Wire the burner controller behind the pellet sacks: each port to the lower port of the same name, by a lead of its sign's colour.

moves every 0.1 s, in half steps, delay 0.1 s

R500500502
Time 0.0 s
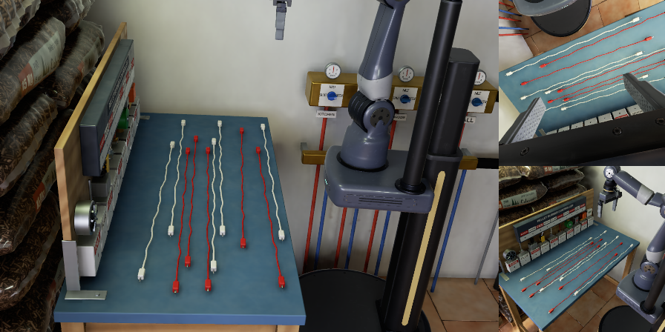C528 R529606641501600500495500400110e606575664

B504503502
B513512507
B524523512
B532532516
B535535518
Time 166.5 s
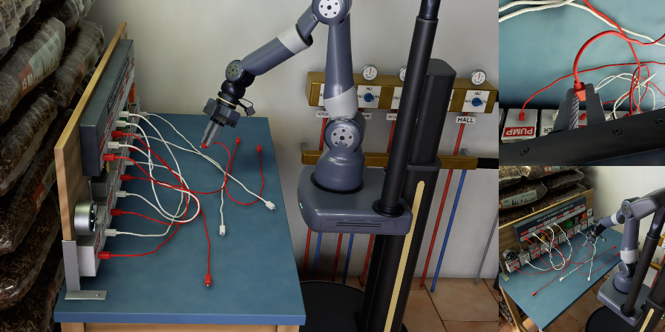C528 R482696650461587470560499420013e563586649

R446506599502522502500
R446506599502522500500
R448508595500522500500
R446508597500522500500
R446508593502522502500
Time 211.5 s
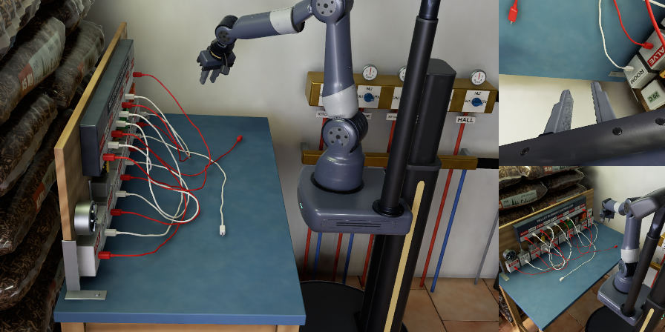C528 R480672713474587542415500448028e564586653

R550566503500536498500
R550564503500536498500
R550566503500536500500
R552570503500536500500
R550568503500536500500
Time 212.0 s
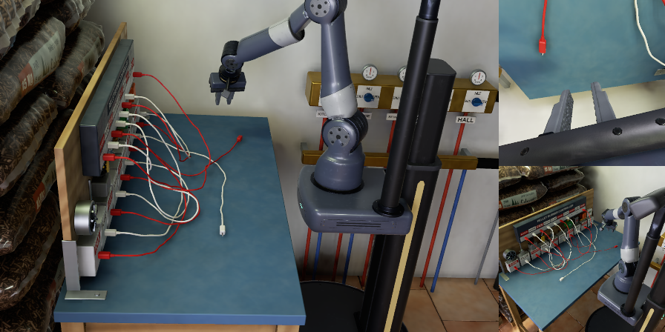C528 R494690714490587549402501479028e560587655

R550572501500536500500
R546570501500532500500
R538564501500526500500
R524542501500518500500
R510518500
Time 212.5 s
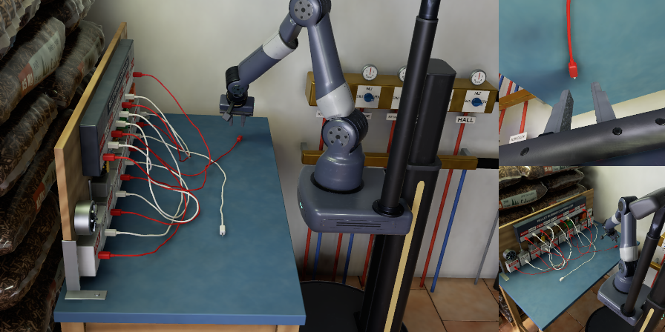C528 R507709715505587550400501510028e550591661

hold
hold
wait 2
R502500498
hold
R500500500
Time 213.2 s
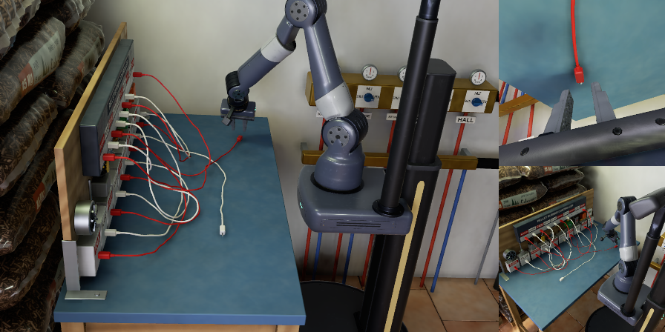C528 R508712715507587549401501513028e548592662

R500500500
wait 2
R504508510500510502494
R506520518500518502500
R507528522500520500500
R506530518500518500500
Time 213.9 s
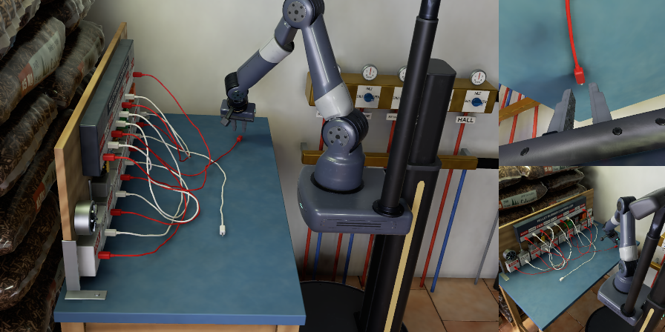C528 R509714717510587549402500520022e546594664

R504536512500512500500
R502540504
R500526500
hold
hold
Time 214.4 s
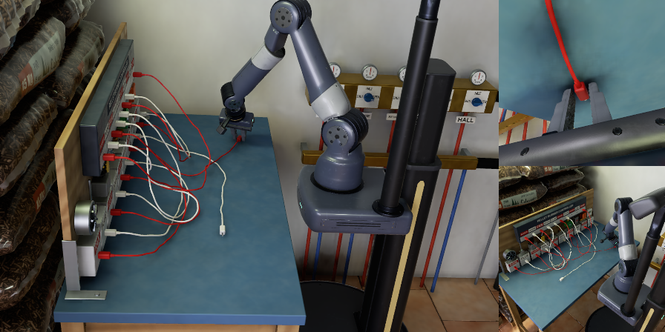C528 R510723719515587548404501529022e539599669

R502498500500500500478
hold
hold
hold
hold
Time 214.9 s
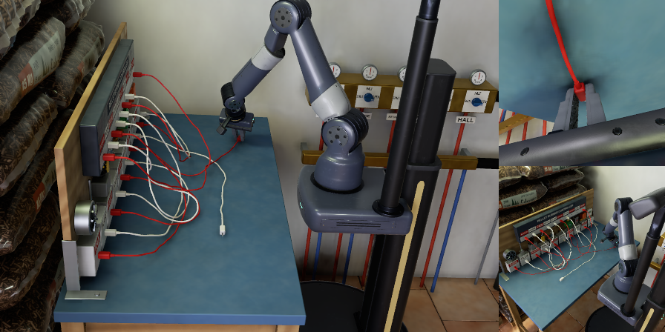C528 R510723719515587548404500529013e539599669

hold
R498466500500496502500
R498432498500490502500
R498416496500480500500
R494414496500470498500
R492422496500464500500
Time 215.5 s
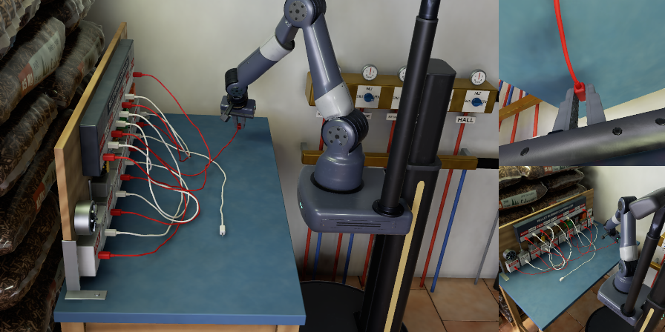C528 R509709719508587549401500517013e548593664

R490434494500464500500
R484436488500464500500
R476442485500464500500
R469444479500462500500
R463446473500462500500
